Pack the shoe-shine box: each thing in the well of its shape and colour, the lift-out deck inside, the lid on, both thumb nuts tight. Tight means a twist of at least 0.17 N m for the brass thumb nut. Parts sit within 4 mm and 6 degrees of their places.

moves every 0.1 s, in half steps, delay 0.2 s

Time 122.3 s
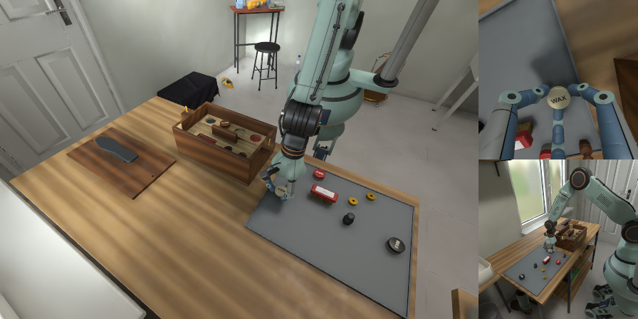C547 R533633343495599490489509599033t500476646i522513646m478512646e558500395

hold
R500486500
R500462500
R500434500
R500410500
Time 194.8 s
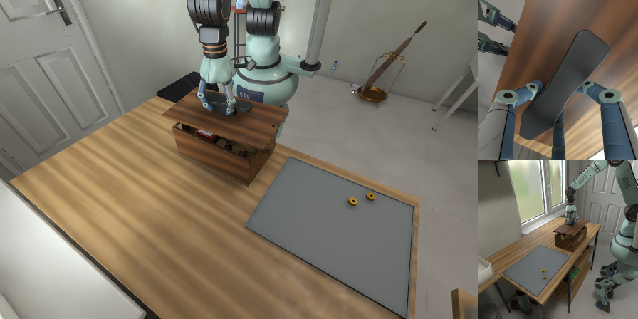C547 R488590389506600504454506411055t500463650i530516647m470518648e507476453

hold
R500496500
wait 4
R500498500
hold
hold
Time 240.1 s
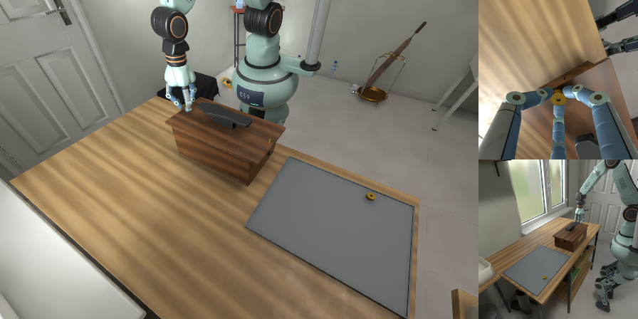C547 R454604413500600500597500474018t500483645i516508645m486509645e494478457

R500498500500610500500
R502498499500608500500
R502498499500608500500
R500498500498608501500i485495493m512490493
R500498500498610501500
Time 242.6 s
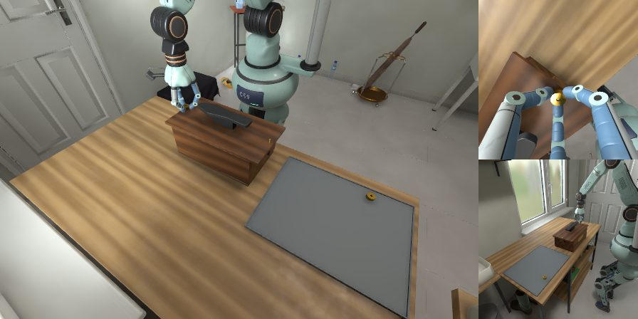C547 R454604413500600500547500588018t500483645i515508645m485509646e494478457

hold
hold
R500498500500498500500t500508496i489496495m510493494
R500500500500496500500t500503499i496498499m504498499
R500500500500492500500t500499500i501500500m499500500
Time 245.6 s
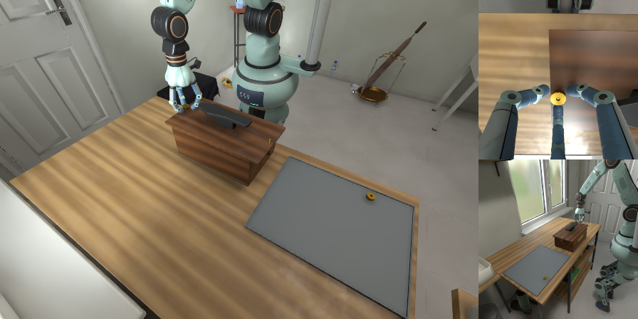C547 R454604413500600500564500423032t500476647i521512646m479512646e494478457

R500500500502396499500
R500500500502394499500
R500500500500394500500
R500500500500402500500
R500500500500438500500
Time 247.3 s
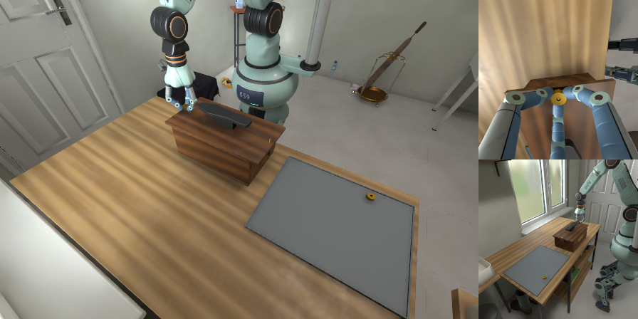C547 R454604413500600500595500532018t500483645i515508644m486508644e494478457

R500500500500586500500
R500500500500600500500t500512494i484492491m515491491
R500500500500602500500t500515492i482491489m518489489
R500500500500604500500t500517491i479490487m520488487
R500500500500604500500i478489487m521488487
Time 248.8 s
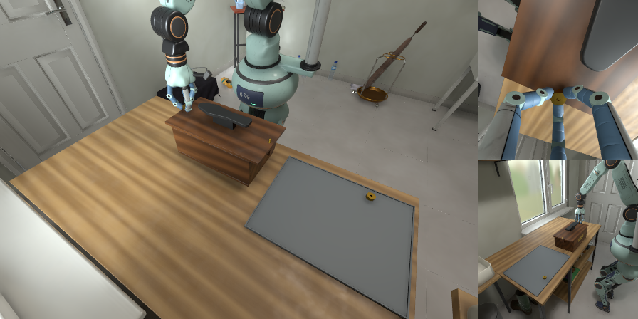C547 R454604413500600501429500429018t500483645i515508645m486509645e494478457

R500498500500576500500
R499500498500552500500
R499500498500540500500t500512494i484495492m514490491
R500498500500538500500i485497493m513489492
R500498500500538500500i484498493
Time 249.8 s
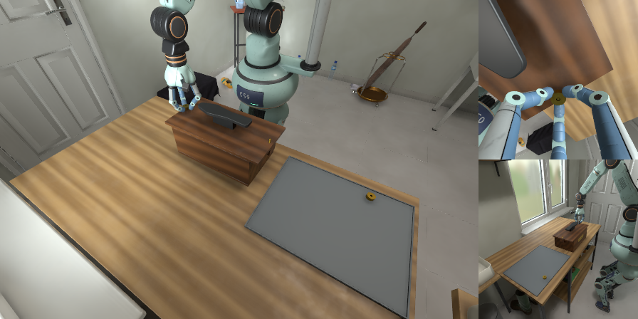C547 R454604413500600500402500522018t500483645i516506645m486510645e494478457

R500498500498538501500t500517491i477494487m519483485
R500498500500536500500
R500500500500528500500i476495487
R500500500500518500500
R500498500500514500500
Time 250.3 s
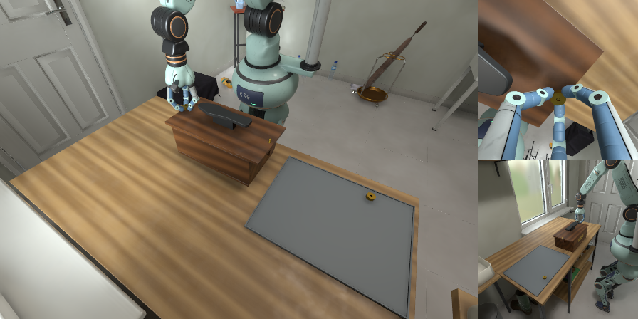C547 R454604413500600500414500551017t500484645i516506644m487510645e494478457

R500498500500512500500i475497487m518481485
R500498500500512500500
R500498500500514500500
R500500500500514500500i475498487m518480485
R500500500500496500500
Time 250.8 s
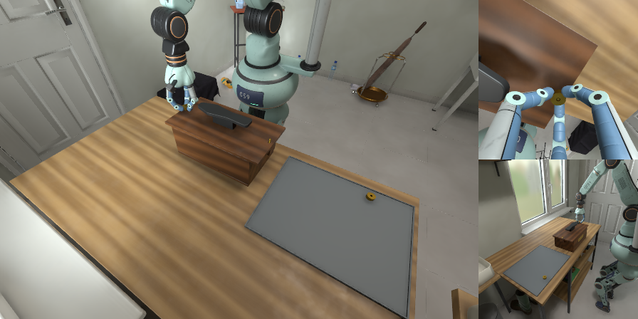C547 R454604413500600500421500561017t500484645i516506644m487510645e494478457

hold
R500500500500496500500i475499487m517480485
hold
hold
R501500502500510500500
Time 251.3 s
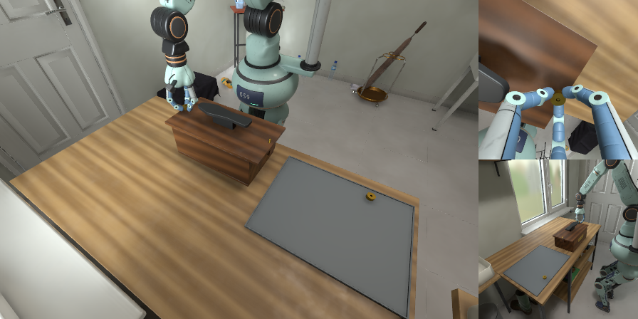C547 R454604413500600500419500559017t500484645i514507644m485509645e494478457

R501500502500518500500m519480484
R501500502500514500500
hold
hold
R501500502500502500500t500512494i482496491m516487490
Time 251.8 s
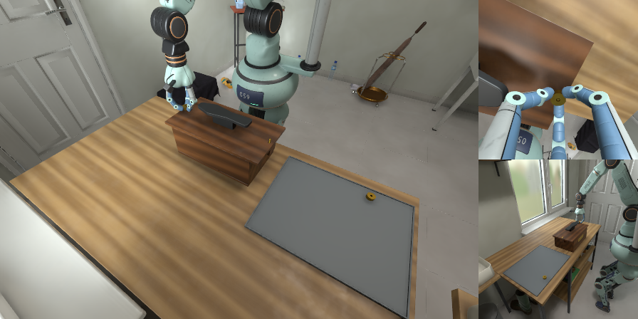C547 R454604413500600500424500565017t500484645i515506644m486511645e494478457

Rt500504498i493500497m505494497
Rt500499500i501501500m499500500
Rt500497500i502502500m497501500
R500500500t500495500i503503500m495501500
Rt500491501i506507501m492503501
Ri507507501m493502501
Ri504505501
Ri502502501
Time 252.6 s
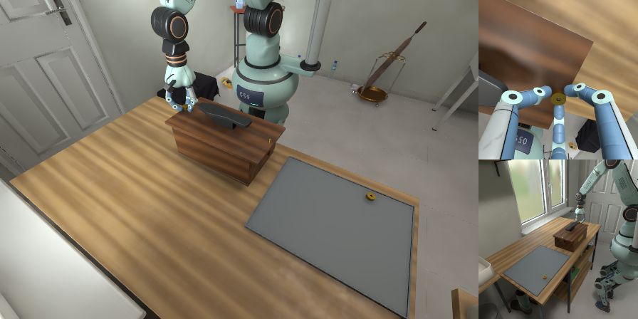C547 R454604413500600500424500566032t500476646i521511645m480513646e494478457

hold
hold
Rt500499500m499500500
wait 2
R500496500
R500476500
R500450500
R506424498500496500500
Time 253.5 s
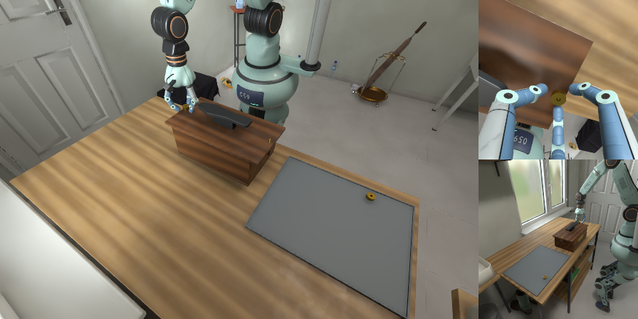C547 R454604413500600500425500566039t500472646i524514646m476514646e495477458

R517412493500492500500
R538422480500480500500
R556442470502470499500
R566472466502464499500
R570492465502462499500
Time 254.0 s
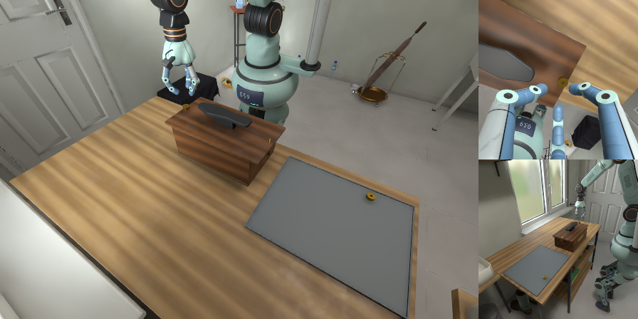C547 R460584410499600500418500557040t500472646i524514646m476514646e504470466

R570504465500462500500
R567510465499464498500
R569512463500462497500
R567512465500462497500
R567510465499464498500
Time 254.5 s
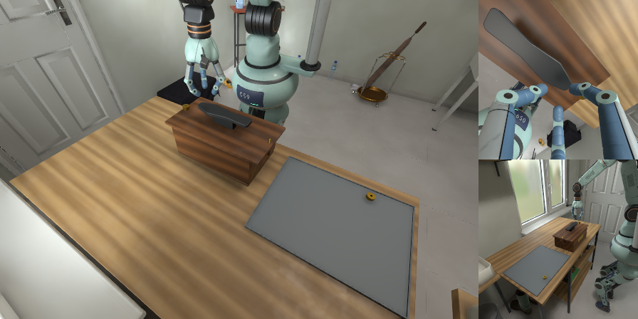C547 R478583401499600500403499525040t500472646i524514646m476514646e509470464

R569510463499464498500
R569510466499464498500
R570510465499462498500
R567510465499462498500
R569510463500462500500
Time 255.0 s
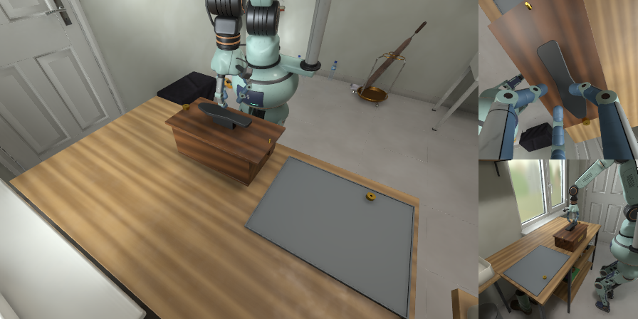C547 R497586391500600500400500491040t500472646i524514646m476514646e513472459

R567510465500464500500
R569512466500464497500
R567510465500464497500
R569510463499462498500
R570510465499462498500
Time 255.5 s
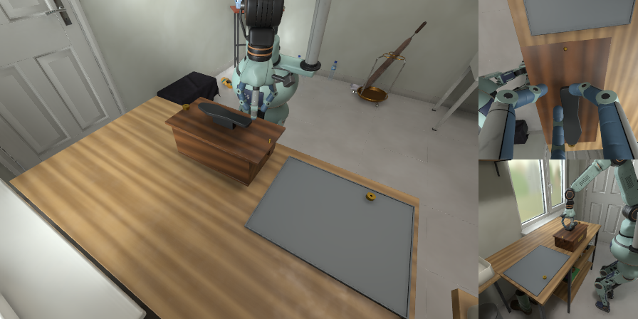C547 R516589381500600501410500456040t500472646i524514646m476514646e518476450

R570512465499464498500
R567512465499464498500
R569510463500462500500
R569510466500462500500
R570512465499462498500
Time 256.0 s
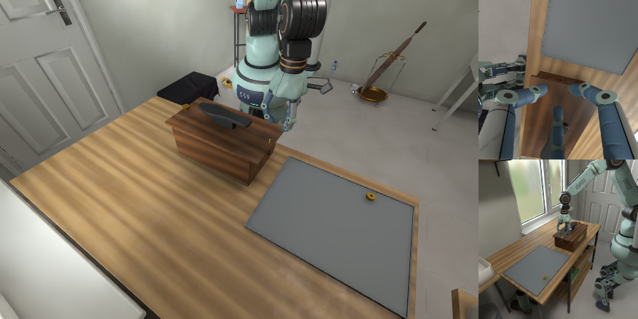C547 R535592371500600500431500428040t500472646i524514646m476514646e525481441

R569510463499464498500
R569510463499464498500
R567510465499464498500
R570512465500462500500
R569512466500462500500
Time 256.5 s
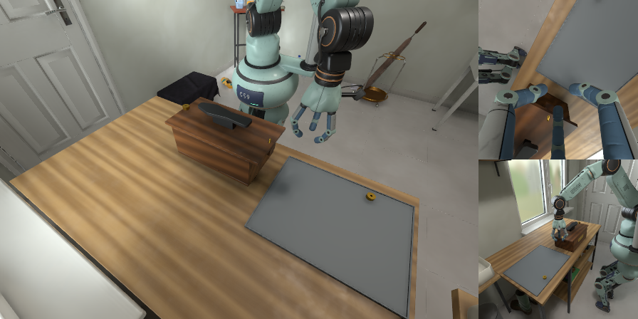C547 R553594361500600500460500409040t500472646i524514646m476514646e534489433

R567510465499462498500
R567510465499464498500
R570512465499464498500
R569512463499464498500
R569510463500462500500
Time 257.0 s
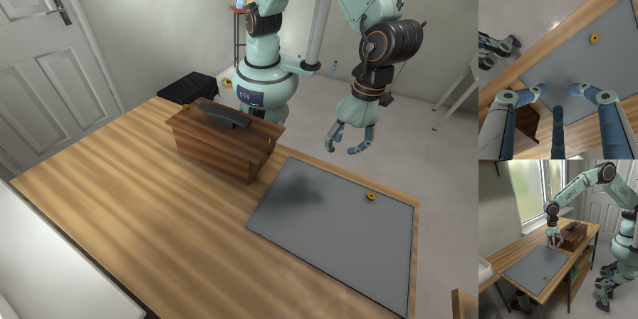C547 R572597352500600500494500400040t500472646i524514646m476514646e544500424

R569512466500462500500
R567520465499464498500
R567534465499464498500
R560550468499468498500
R548566476499474498500
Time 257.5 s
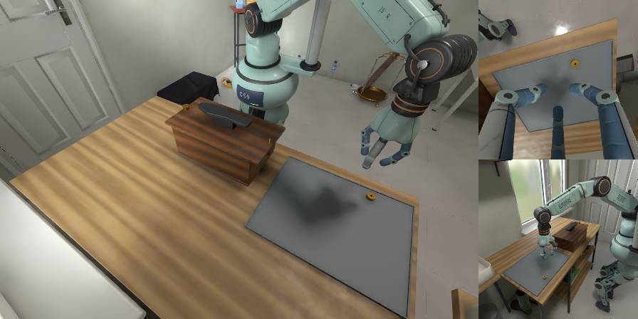C547 R591601342500600500529500404040t500472646i524514646m476514646e556518417

R531574484497484500500
R515566492498492501500
R505548496
R502526499499500498500
hold
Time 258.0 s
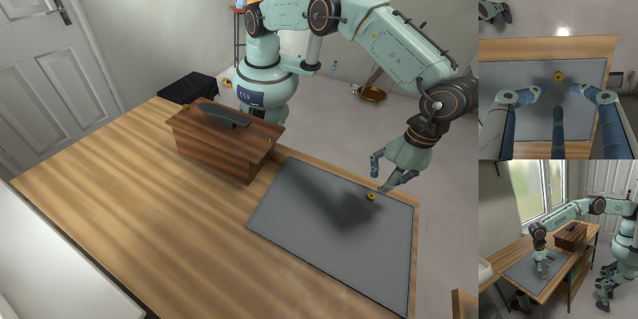C547 R600618338499600500545501411040t500472646i524514646m476514646e563536413

hold
hold
hold
R500518503500498500500t500501500i498499500m502499500
R501538507t500505499i493496498m506497498
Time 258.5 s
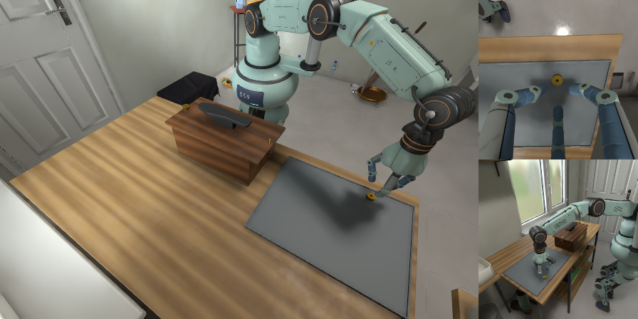C547 R600620337500600500545500410040t500472646i524514646m476514646e563536413

R501550507t500501500i498499500m502499500
R501552504t500505499i493496498m506497498
R500548503t500499501i503501501m498501501
R500534500500498500500
R500518500
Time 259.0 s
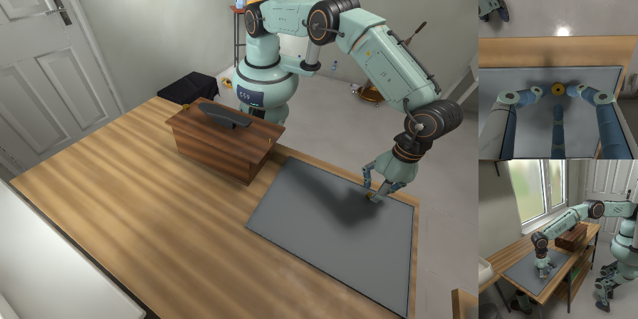C547 R600631339500600500545500411029t500476646i519511645m481511645e563541412

R502506499m498501501
hold
hold
hold
Rt500505500i491495500m509495500
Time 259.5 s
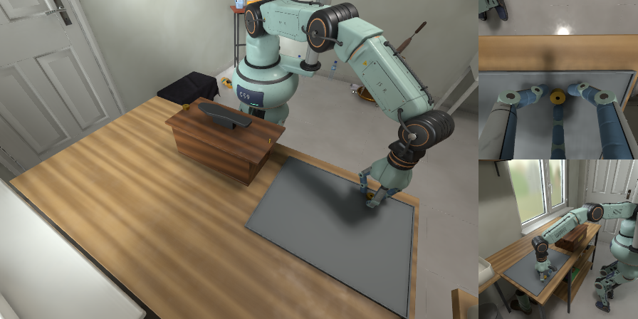C547 R600635339500600500546500411036t500474647i523513646m477513647e564543412

hold
Rt500505500i495498500m505497500
Rt500505500i496498500m503498500
Rt500505500
Rt500503498i494497497m506497497
Rt500506496i490494494m511494494
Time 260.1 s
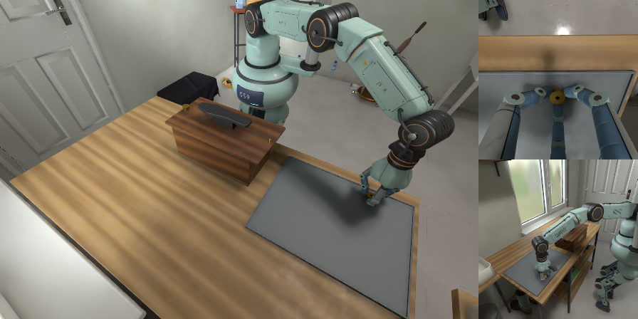C547 R600635339500600500546500411021t500480647i516509647m484509647e564543412

Rt500509495i487492492m514492492
Rt500510496
Rt500510496
hold
hold
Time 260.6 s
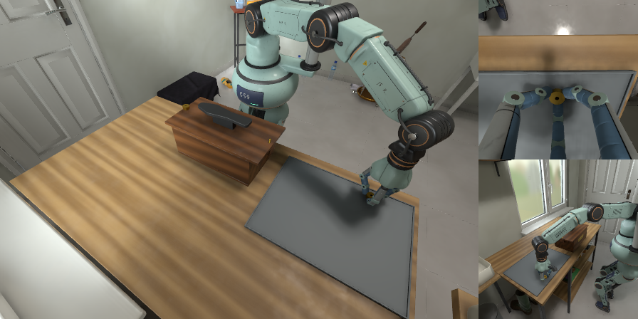C547 R600635339500600500546500411018t500481646i514508646m486508646e564543412

R493478504500498500500
R483456507500494500500
R459446514500482500500
R436454524500470500500
R423458530500464500500
R419462532501462502500
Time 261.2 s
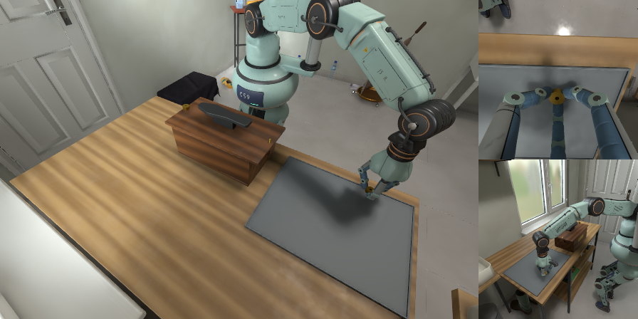C547 R594626341500600500554500416018t500481646i514508646m486508646e558527414

R419464532503462500500
R419464532503462500500
R420464530501462502500
R420464530501462502500
R420464530501462502500
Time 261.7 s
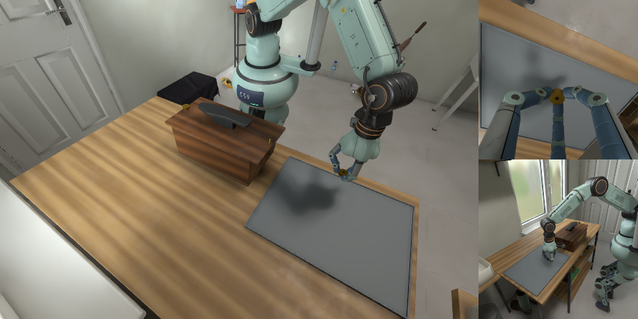C547 R572616350500600500580499440018t500481646i514508646m486508646e544506420

R420464530501462502500i489492494m512492493
R421466532501464502500
R420466530501464502500
R420464530501462502500
R420464530501462502500
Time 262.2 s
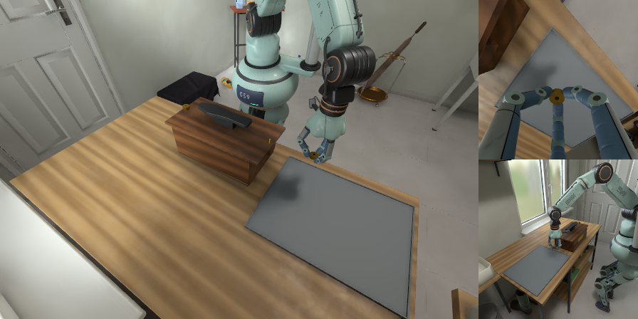C547 R551607358500600499596500472018t500481646i514508646m486508646e532493428

R421466532503464500500
R424468529502466499500
R439474524500472500500
R458482516501480502500
R480490507501488502500
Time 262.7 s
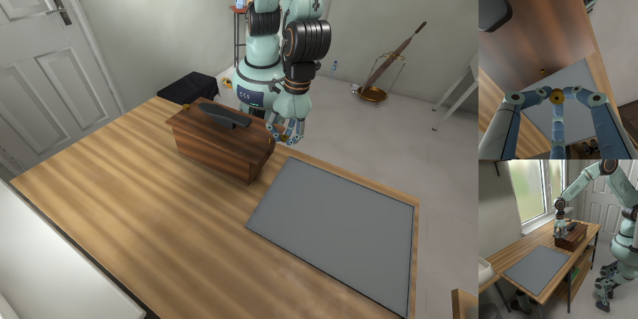C547 R530598366501600500600499505018t500481646i514508646m486508646e522484438

R491496502
hold
hold
hold
R500502500t500511495i490491494m512493494
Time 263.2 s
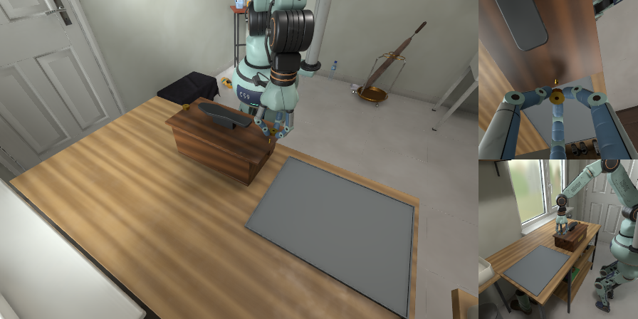C547 R526596368500600500599500512018t500481646i514508646m486508646e521483439

R498506501
R495508504
R495510504
R495510504
R497510503
R497510503
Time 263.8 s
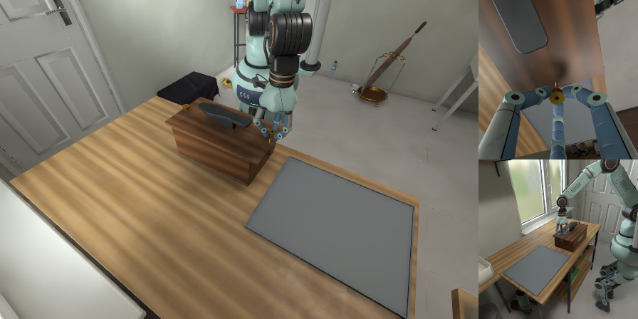C547 R525598369500600500599500512018t500481646i514507646m486508646e520483438

R495510504
R495510504
R497510503
R500510500
R500510500
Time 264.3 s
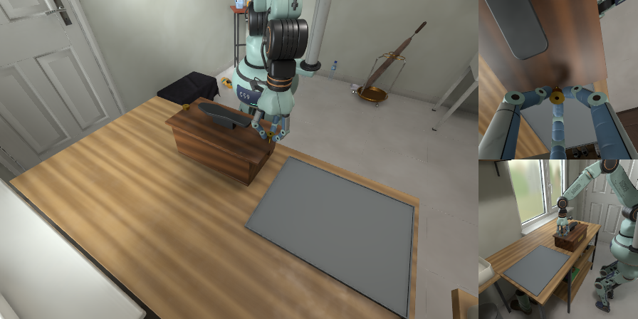C547 R524600370500600500599500512018t500481646i514507646m486508646e520484437

R500500500
R500498500
Ri489493494m510492494
hold
hold
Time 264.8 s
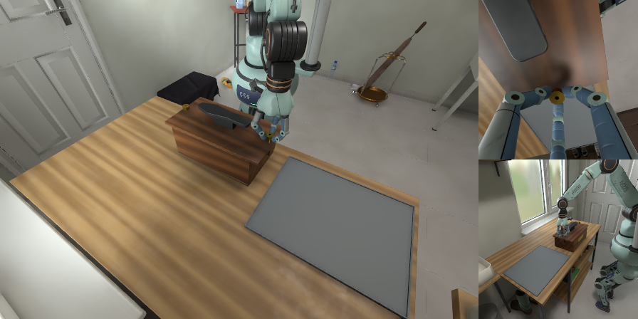C547 R524601370500600500599500512018t500481646i515507646m487508646e520484437

hold
hold
R500502500
hold
hold
hold
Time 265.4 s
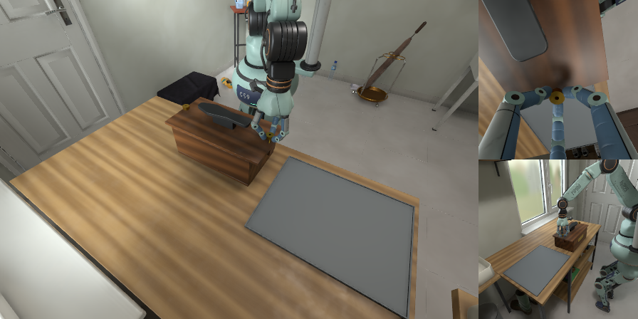C547 R524601370500600500599500512018t500481646i514507646m486507646e520484437

hold
R500500497
R499498498
hold
R500498503
R501498504
hold
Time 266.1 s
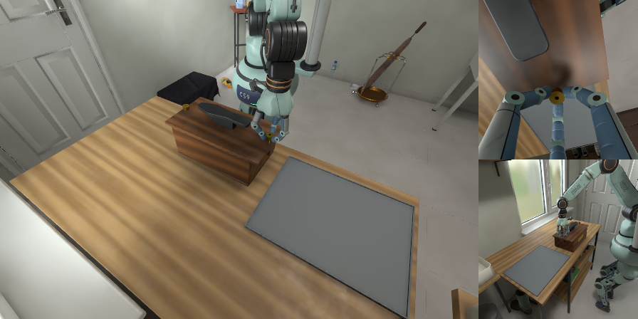C547 R524601369500600500599500512018t500481646i514508646m486507646e520484438

R500502500
hold
R500502500
R500502500
R500504500
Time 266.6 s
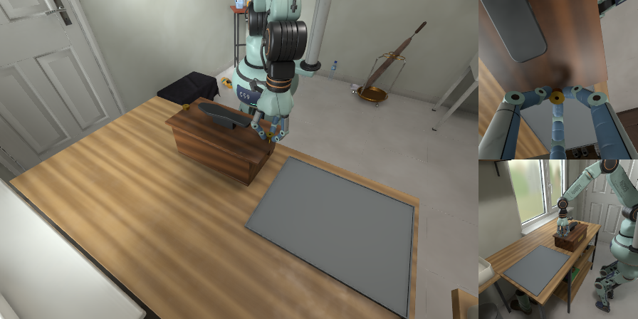C547 R524601370500600500599500512018t500481646i514508646m486507646e520484438

hold
hold
R499502498
R502500499
R504500499
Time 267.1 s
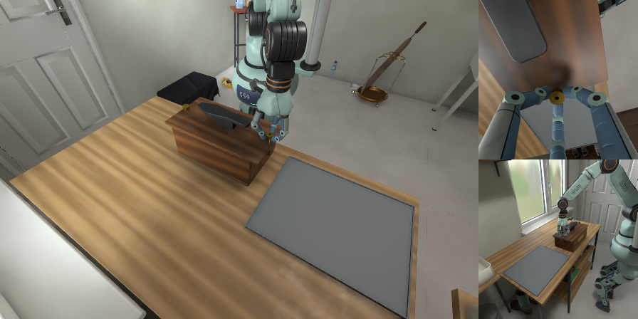C547 R524601370500600500599500512018t500481646i514508646m486507646e520484438

R503498497
R500496497
R499500498
hold
R500504500
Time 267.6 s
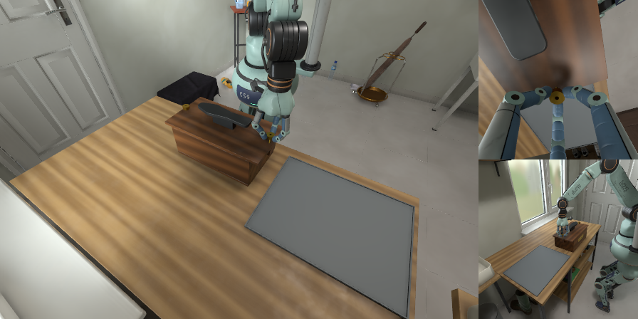C547 R524601369500600500599500512018t500481646i514508646m486507646e520484437

hold
R500504500
hold
R500504500
Ri490491494m510492494
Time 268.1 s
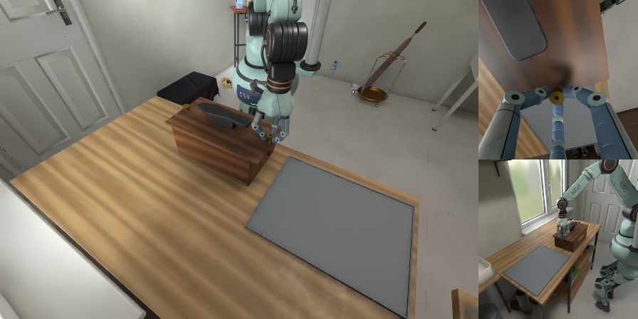C547 R524602369500600500599500512018t500481646i514508646m486507646e520485437

R500502500
R500502500
R500504500
hold
R500502500
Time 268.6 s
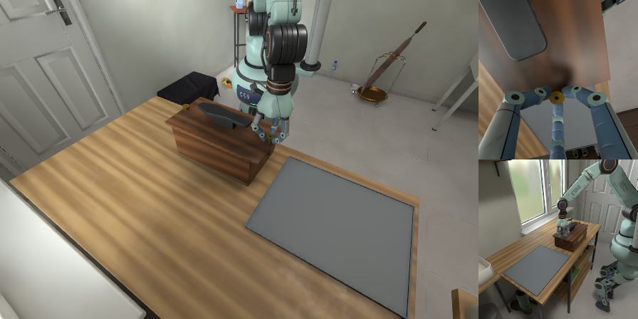C547 R524602369500600500599500512018t500480646i515507646m486507646e520485436

R500502500
R500504500
hold
R500502500
R498502501
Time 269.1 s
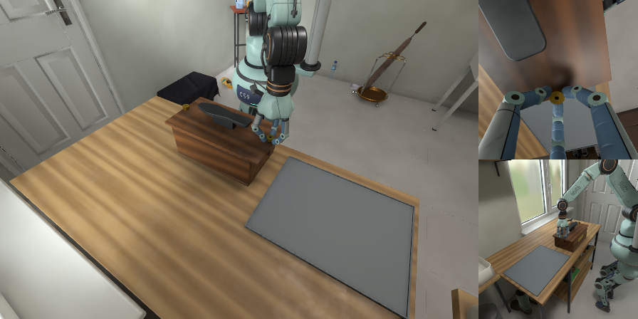C547 R524603369500600500599500512018t500481646i515507646m486508646e520485436

R500504500
R500504500
R500506500
hold
R500504500501500502500m509491495
R500502500
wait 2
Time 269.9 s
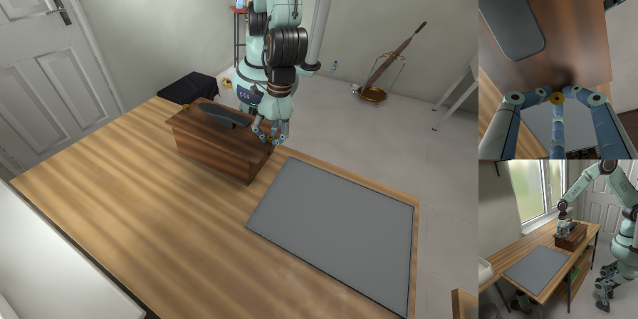C547 R524603369499600500599501512018t500481646i514507646m486507646e520485436

R500500500
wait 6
R500500500500546500500
R500500500498592501500
R500500500498608501500
R500500500500610500500
R498500501500608500500i490493495m511491494
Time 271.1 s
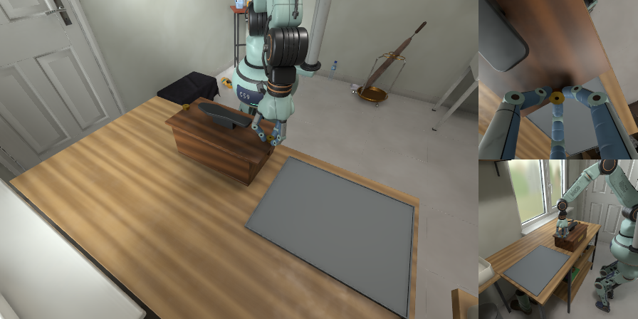C547 R524603369499600500595501469018t500481646i514507646m485507646e521485436

R500500503500610500500
R501500502500610500500
R501500502500610500500
R503500503498608501500
R503500503498610501500
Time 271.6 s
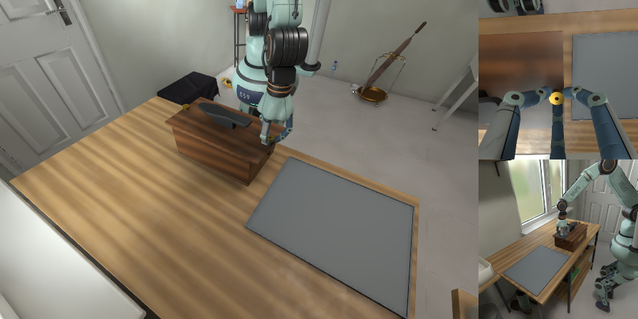C547 R524603369499600501523501403018t500481646i513508646m485507647e520486436

R503500503500612500500t500512494i492491494
R503500503499610498500
R504500502497610500500
R504500502500610500500
R506500500500610500500
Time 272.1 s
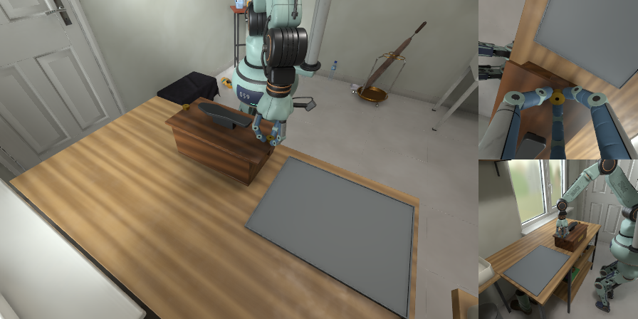C547 R524603369499600500429500430018t500482645i514509646m485508647e520485436

R506500500500610500500
R506500500497610500500t500510495i491490494m512490492
R504500499497612500500
R504500499498610501500
R506500498500610500500
